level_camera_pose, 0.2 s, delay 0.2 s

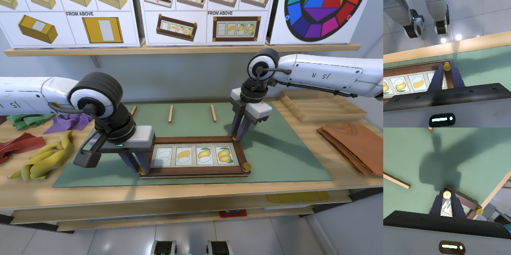R 176 375 328, 0 100 0, 38 0 -92, 23. L -157 375 189, 0 100 0, -100 0 -2, 23. Base. Head 0 46. Camera 443, 0 72 70, 100 0 0
R544594332500600500538500408023 L461594297500600500400500498023 B500500500 E500500

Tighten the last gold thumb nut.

R544594332500600500526500404000 L461594297500600500400500509000
